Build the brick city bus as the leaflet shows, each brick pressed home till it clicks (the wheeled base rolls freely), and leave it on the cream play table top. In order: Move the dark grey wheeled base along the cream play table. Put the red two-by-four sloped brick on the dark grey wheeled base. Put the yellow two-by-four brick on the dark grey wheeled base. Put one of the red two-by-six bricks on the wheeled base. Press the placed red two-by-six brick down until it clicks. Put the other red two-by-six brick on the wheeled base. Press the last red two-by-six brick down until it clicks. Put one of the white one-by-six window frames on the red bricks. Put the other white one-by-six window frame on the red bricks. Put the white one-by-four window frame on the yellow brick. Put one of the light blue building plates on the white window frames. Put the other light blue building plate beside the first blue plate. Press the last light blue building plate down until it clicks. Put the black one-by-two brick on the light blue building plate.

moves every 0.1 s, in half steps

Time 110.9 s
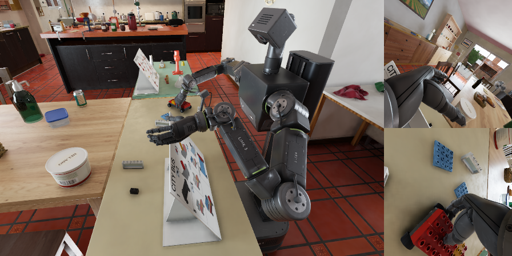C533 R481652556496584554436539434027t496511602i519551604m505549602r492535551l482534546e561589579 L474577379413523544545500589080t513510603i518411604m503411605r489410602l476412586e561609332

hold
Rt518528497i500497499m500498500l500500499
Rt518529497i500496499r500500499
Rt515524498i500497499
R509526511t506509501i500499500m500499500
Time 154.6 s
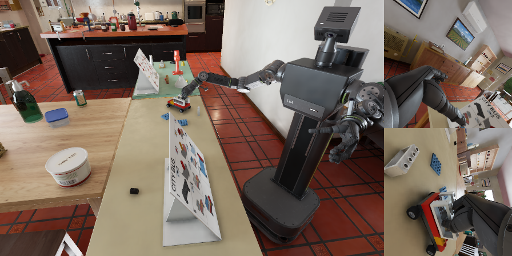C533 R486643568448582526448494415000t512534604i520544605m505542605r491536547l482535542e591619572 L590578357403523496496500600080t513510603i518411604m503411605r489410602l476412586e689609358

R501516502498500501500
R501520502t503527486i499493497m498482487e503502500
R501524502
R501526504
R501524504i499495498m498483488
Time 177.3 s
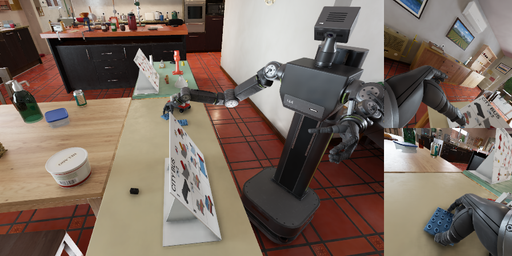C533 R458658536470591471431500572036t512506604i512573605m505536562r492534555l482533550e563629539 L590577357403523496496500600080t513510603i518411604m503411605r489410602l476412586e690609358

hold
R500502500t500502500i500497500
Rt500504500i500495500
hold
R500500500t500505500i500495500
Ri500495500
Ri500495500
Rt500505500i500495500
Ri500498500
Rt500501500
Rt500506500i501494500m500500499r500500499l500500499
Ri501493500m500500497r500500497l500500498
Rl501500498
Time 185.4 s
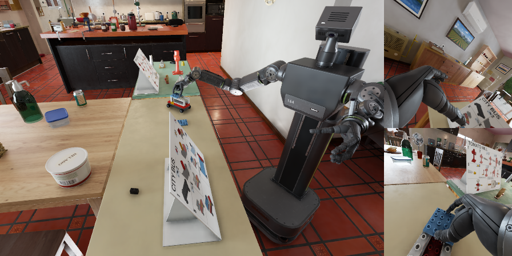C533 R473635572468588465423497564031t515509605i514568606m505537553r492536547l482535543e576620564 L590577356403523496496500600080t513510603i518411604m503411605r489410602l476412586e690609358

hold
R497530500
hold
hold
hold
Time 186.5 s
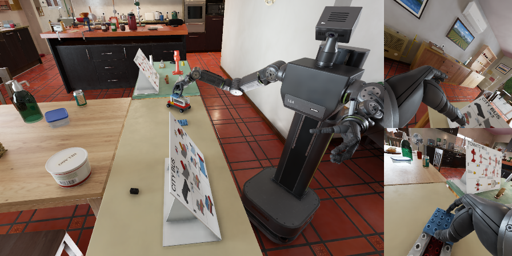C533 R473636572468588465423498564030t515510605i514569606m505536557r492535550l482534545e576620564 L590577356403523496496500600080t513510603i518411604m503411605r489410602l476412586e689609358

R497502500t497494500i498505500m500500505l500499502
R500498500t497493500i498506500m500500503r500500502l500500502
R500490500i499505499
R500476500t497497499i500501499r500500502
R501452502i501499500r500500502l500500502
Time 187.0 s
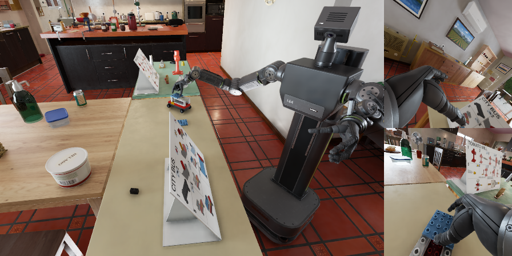C533 R472634572469588465424498565040t512503605i512575605m505537562r492534553l482533549e576619564 L589577357403523496496500600080t513510603i518411604m503411605r489410602l476412586e689609358

R504430499501498502500t500501500
R507410490498492501500e491456524
R509406476498486501500t501502501r500500501e496438538
R512432450496476501500e505448536
R516468429493466500500t501501500e509476521
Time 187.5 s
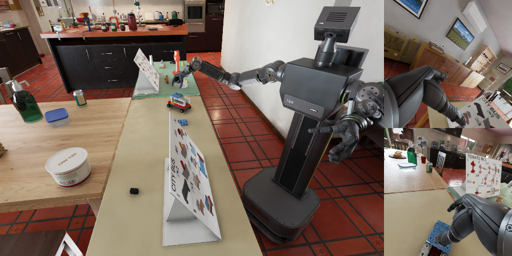C533 R473619569470588463420498559038t512504605i513574606m505537562r492534555l482533550e575611570 L589577357403523496496500600080t513510603i518411604m503411605r489410602l476412586e690609358

R519502420490460500500e511504504
R519522420488456501500e509518496
R518534425488454501500
R518538431490454503500
R516542435490454503500
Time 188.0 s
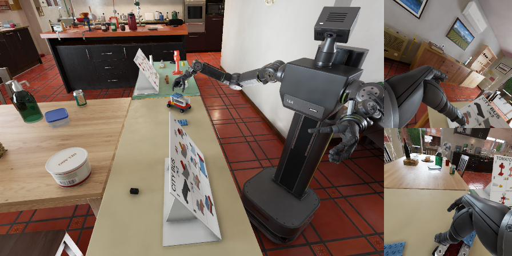C533 R477622552483585450406501533038t513505604i513574606m505537562r492534556l482533550e577613570 L589577357403523496496500600080t513510603i518411604m503411605r489410602l476412586e689609358

R515544433490454503500
R513550435488454501500
R515554433488456501500
R513558432488458501500
R514564429491460502500
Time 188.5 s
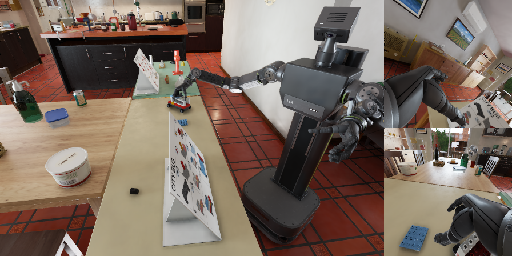C533 R480633538500581441400501501038t513505604i513574606m505537562r492534556l482533550e575618566 L589577357403523496496500600080t513510603i518411604m503411605r489410602l476412586e689609358

R514570429494468502500
R513572435496478501500
R510566444
R509554456
R507540467
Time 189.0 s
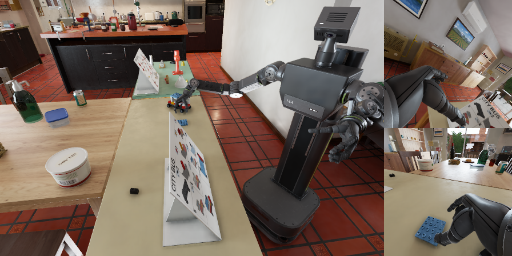C533 R483647525509579439401500486038t513505604i513574606m505537562r492534556l482533550e575624560 L589577357403523496496500600080t513510603i518411604m503411605r489410602l476412586e689609358

R506526478
R503514488
hold
hold
hold
R503502498i500499500
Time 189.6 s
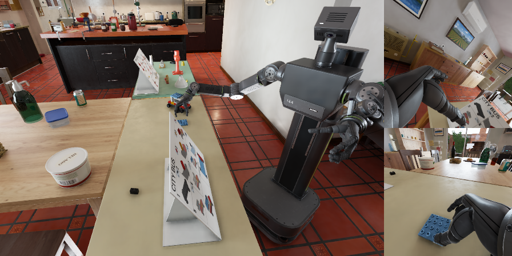C533 R483650522509579439401500486038t513505604i513574606m505537562r492534556l482533550e576626559 L589577357403523496496500600080t513510603i518411604m503411605r489410602l476412586e689609358

R504506495t500504500i500496500l501500499
R506514488t500501500i500499500l501500500
R507522482t500505500i500496500
R506526478501500502500t500499500i500502500
R506526478
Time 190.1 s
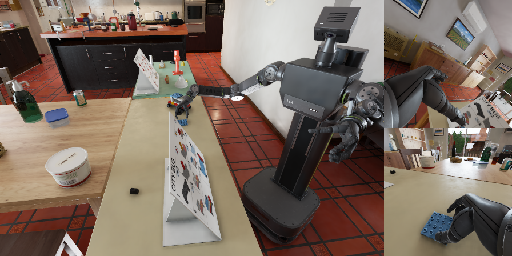C533 R484654520509579439401500486033t513508605i513571606m505537562r492534556l483533550e576627558 L589577357403523496496500600080t513510603i518411604m503411605r489410602l476412586e689609358

R505522481t500497500
R503520485
R503514488
R502508493
R502504496
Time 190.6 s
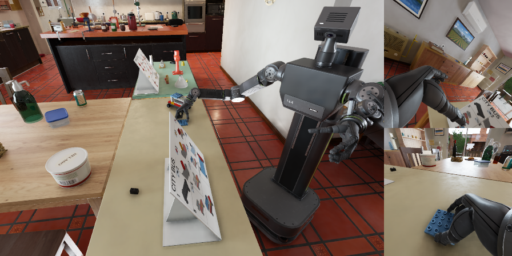C533 R484658517509579439401500486037t513506605i513573606m505537562r492534556l483533550e577629556 L589577357403523496496500600080t513510603i518411604m503411605r489410602l476412586e689609358

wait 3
Rt500505500i500501500
R502498499
hold
Rt499505500
Ri500501500
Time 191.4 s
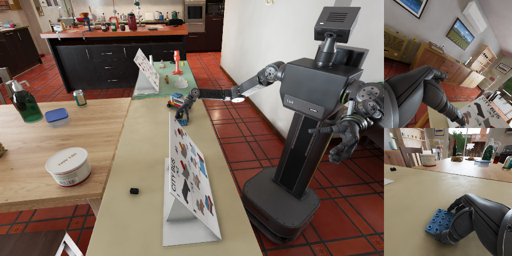C533 R484658516509579439401500486035t513509605i513575606m505537562r492534556l483533550e577629556 L590577357403523496496500600080t513510603i518411604m503411605r489410602l476412586e689609358

Rt499504500
Rt499504500
Rt499504500
hold
Rt499503500
R503502500t499503500
R503504500
Rt499503500
R502502499
R502494499
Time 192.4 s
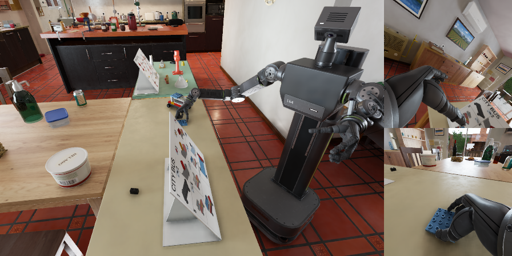C533 R484658516509579439401500486032t514512605i513577605m505537562r492534556l483533550e577629556 L590577357403523496496500600080t513510603i518411604m503411605r489410602l476412586e689609358

R501480502t498498500
R502456509498506501500t499503499i500495500m500500499r500500499l500500499
R503432518498514501500t500505499i500493500m500500497r500500497l500500498
R507418535500526500500
R509414551500534500500t500502500i500498500m500500501r500500501l500500501
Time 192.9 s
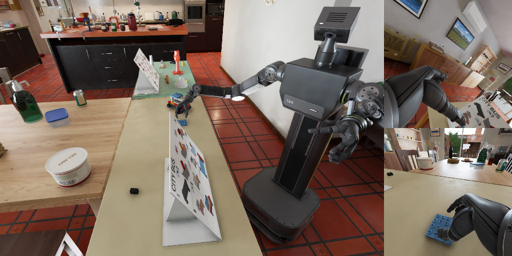C533 R484649519504579439400500493024t513517604i513570605m505537560r492534553l482533549e578627559 L589577357403523496496500600080t513510603i518411604m503411605r489410602l476412586e689609358

R510418563500540500500t500502501i500495500
R509426568500544500500
R510434573500546500500t499503500
R510440573498546501500t499504500i499495500
R511444577500546500500t500504500i500495500
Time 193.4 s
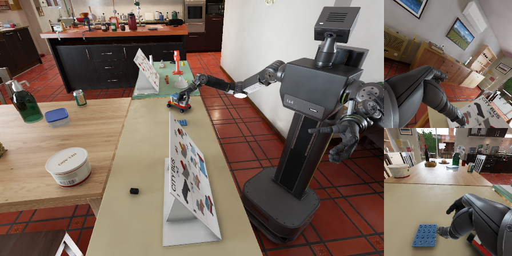C533 R485634533486579440403500523019t513520605i513565605m505537562r492534555l482533550e584625565 L589577357403523496496500600080t513510603i518411604m503411605r489410602l476412586e690609358

R511448580500546500500t500504500i500495500
R510454586500546500500t500504500i500494500
R511464590500544500500t500504500i500494500
R511478590500540500500t500504500i500494500
R511496587500536500500t500504500i500494500e518502507
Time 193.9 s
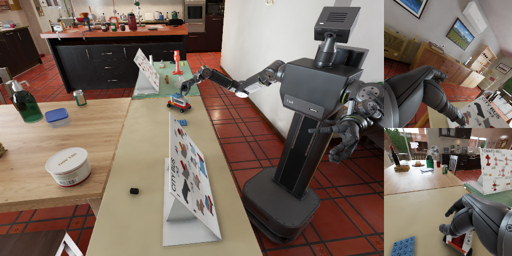C533 R486625551467579447415500553009t513525605i513557606m505537562r492534556l482533550e588625567 L589577357403523496496500600080t513510603i518411604m503411605r489410602l476412586e689609358

R508522567500528500500t500504500i500494500
R506540544500518500500t500505500i500494500
R503540520500510500500t500505500i501494500
R503532508t500505500i501494500
Rt500505500i501494500
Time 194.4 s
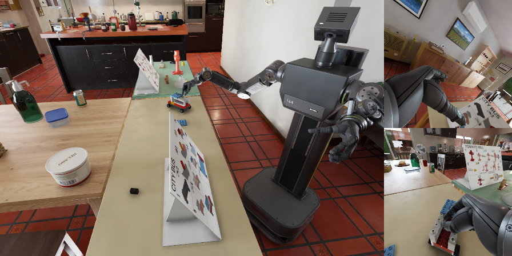C533 R487631560461578452423500563000t513532605i514548606m505537562r492534556l482533550e592628566 L589577357403523496496500600080t513510603i518411604m503411605r489410602l476412586e689609358

R503508500t500505500i501494499
Rt500505498i501494498m500500499r500500499l500500499
Rt500508497i501492497m500500497r500500497l500500498
Rt500506498i500494498
Rm500500497l501500498
R500494500501502502500t501502499i501497499m500500499
